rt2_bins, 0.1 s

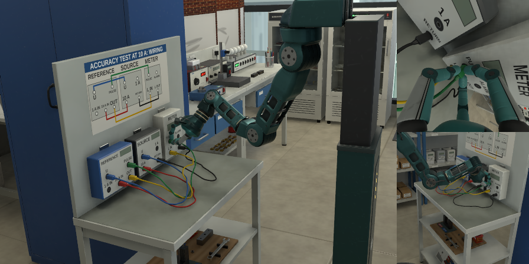R 625 -113 930, 79 -3 -61, 27 -88 40, 10, tips 0 -14 150, 10 6 151, -12 7 150. Base. Camera -275 1485 1535, 42 -86 -30, -90 -43 -5

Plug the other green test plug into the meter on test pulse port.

0 128 128 128 128 128 128 239 128 128 128 128 128 128 128 128 128 128 128 128
